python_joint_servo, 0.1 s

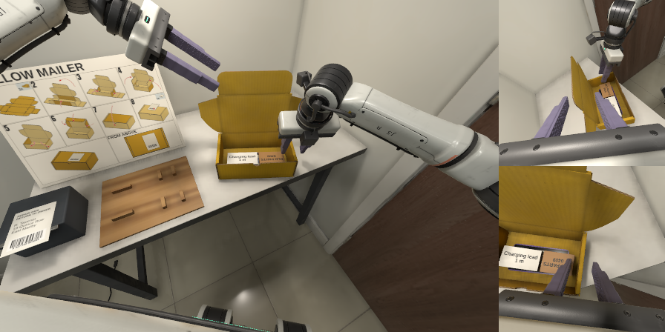R joints 76 21 -73 91 -123 88 54, 575 -56 817, 39 7 -92, 18 -98 1, 47. L joints 94 53 -76 82 -59 65 -59, 591 166 1014, 31 -72 -62, -95 -18 -27, 60. Torso joints 243. Base. Head 9 49. Camera 147 12 1209, 65 10 -75, 15 -99 0
right.servo_j([1.323, 0.374, -1.282, 1.590, -2.143, 1.534, 0.945])
right.gripper.move(0.047)
left.servo_j([1.643, 0.922, -1.331, 1.435, -1.024, 1.143, -1.031])
left.gripper.move(0.060)
torso.move(0.243)
base.move(0.000, 0.000, 0.000)
head.move(0.149, 0.850)

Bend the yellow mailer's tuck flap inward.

right.servo_j([1.293, 0.364, -1.300, 1.549, -2.174, 1.482, 0.927])
left.servo_j([1.617, 0.843, -1.341, 1.355, -1.043, 1.117, -1.058])
head.move(0.147, 0.849)
